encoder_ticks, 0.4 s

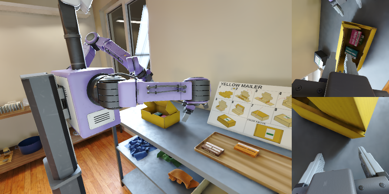R joints 86 41 80 74 -46 -74 -77, 598 -177 71, 2 43 -90, 84 48 25, 80. L joints 143 7 63 116 -70 -70 33, 455 -42 277, 65 -3 -76, -76 3 -65, 22. Torso joints 746. Base. Camera -155 -670 469, 63 73 -27, 74 -67 -8
3022,2520,2955,2888,1528,1201,1170,80,3680,2133,2763,3366,1249,1246,2423,22,746,0,0,2048

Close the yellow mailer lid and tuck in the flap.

3012,2427,2944,2828,1519,1231,1182,80,3617,2093,2710,3325,1144,1284,2458,10,745,0,0,2048
